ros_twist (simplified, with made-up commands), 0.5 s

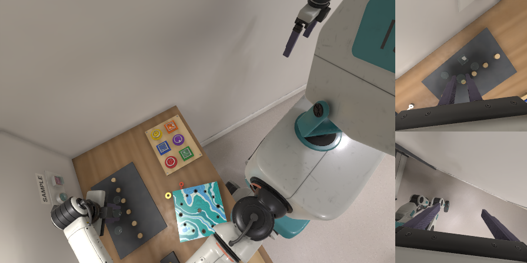R 308 -404 224, 0 0 -100, 0 -100 0, 128. L 378 546 65, 0 0 -100, 74 -68 0, 28. Base. Camera 122 301 835, 32 -24 -92, -71 -70 -6

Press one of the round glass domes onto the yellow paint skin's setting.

right_twist: {linear: {x: 0.000, y: 0.000, z: 0.000}, angular: {x: 0.00, y: 0.00, z: 0.00}}
right_gripper: {position: 0.128}
left_twist: {linear: {x: 0.094, y: -0.185, z: 0.032}, angular: {x: -0.03, y: 0.03, z: -0.04}}
left_gripper: {position: 0.020}
cmd_vel: {linear: {x: 0.000, y: 0.000}, angular: {z: 0.000}}
